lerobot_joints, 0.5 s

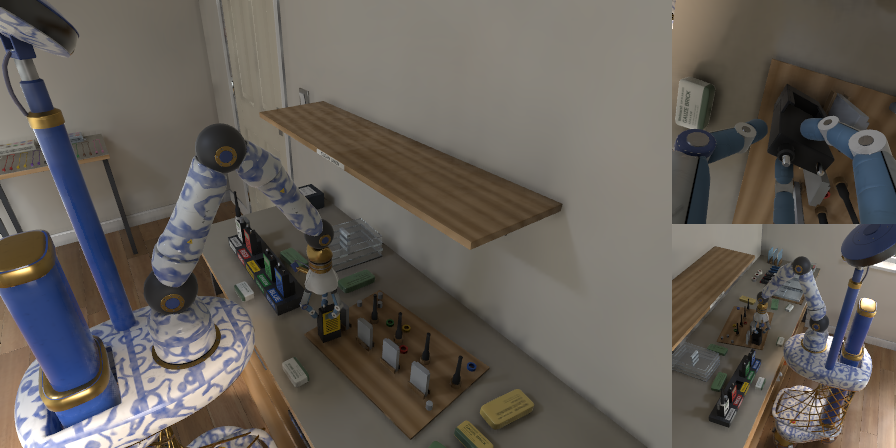R joints 10 21 4 127 -3 31 2, 415 -40 119, 0 -1 -100, 100 -10 1, 35, tips 0 -25 146, 22 13 146, -22 13 146. Torso joints 528. Base. Camera 14 -806 915, 43 74 -51, 86 -52 -2
{"j1.pos": 9.6, "j2.pos": 21.5, "j3.pos": 3.7, "j4.pos": 127.4, "j5.pos": -3.2, "j6.pos": 30.9, "j7.pos": 2.3, "grip.pos": 25, "thumb_x.pos": 0.0, "thumb_y.pos": -25.4, "thumb_z.pos": 146.1, "index_x.pos": 22.3, "index_y.pos": 12.8, "index_z.pos": 146.2, "middle_x.pos": -21.9, "middle_y.pos": 12.8, "middle_z.pos": 146.2, "t1.pos": 528.2, "forward.pos": 0.0, "left.pos": 0.0, "turn_left.pos": 0.0}

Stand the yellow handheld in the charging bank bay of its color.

{"j1.pos": 9.6, "j2.pos": 21.4, "j3.pos": 3.7, "j4.pos": 127.4, "j5.pos": -3.2, "j6.pos": 30.9, "j7.pos": 2.3, "grip.pos": 15, "thumb_x.pos": 0.0, "thumb_y.pos": -19.1, "thumb_z.pos": 146.1, "index_x.pos": 16.3, "index_y.pos": 9.7, "index_z.pos": 146.3, "middle_x.pos": -18.0, "middle_y.pos": 10.4, "middle_z.pos": 146.4, "t1.pos": 528.2, "forward.pos": -0.1, "left.pos": -0.1, "turn_left.pos": 0.0}
